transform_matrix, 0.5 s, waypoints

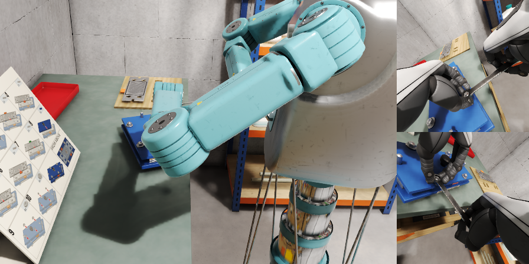R 320 -63 44, 0 0 -100, 86 -52 0, 0, tips 18 40 106, 19 50 107, 7 45 63. L 406 8 71, -12 -18 -98, -61 79 -7, 16, tips 15 -31 125, 24 -61 125, 6 -62 126. Base. Camera 52 929 635, 26 -84 -49, -95 -32 5
right matrix: 0.516 0.856 0.001 0.320 0.856 -0.516 0.002 -0.063 0.003 0.000 -1.000 0.044; gripper: 0.000; thumb: 0.018 0.040 0.106; index: 0.019 0.050 0.107; middle: 0.007 0.045 0.063
left matrix: -0.782 -0.611 -0.117 0.406 -0.589 0.788 -0.179 0.008 0.202 -0.071 -0.977 0.071; gripper: 0.016; thumb: 0.015 -0.031 0.125; index: 0.024 -0.061 0.125; middle: 0.006 -0.062 0.126
base: 0.000 0.000 0.000

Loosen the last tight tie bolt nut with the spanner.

right matrix: 0.516 0.856 0.001 0.320 0.856 -0.516 0.002 -0.063 0.002 0.000 -1.000 0.044; thumb: 0.018 0.048 0.102; index: 0.020 0.044 0.103; middle: 0.007 0.045 0.064
left matrix: -0.782 -0.612 -0.117 0.406 -0.589 0.788 -0.179 0.008 0.202 -0.071 -0.977 0.071; gripper: 0.035; thumb: 0.015 -0.020 0.125; index: 0.023 -0.073 0.126; middle: 0.006 -0.073 0.126
